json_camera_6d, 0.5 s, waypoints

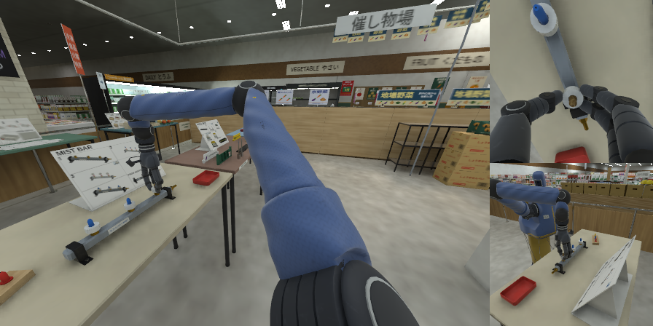R -416 112 760, -1 93 36, -75 -24 62, 28, tips 0 -26 176, 15 24 177, -15 26 178. Camera 466, 0 -93 -36
{"arm": {"position": [-0.416, 0.112, 0.760], "rotation": [-0.663, 0.264, -0.700, -0.748, -0.244, 0.617], "gripper": 0.028, "thumb": [0.000, -0.026, 0.176], "index": [0.015, 0.024, 0.177], "middle": [-0.015, 0.026, 0.178]}}

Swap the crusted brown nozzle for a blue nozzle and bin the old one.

{"arm": {"position": [-0.416, 0.111, 0.761], "rotation": [-0.102, 0.357, -0.928, -0.995, -0.045, 0.091], "gripper": 0.010, "thumb": [0.000, -0.009, 0.170], "index": [0.015, 0.013, 0.174], "middle": [-0.015, 0.012, 0.173]}}
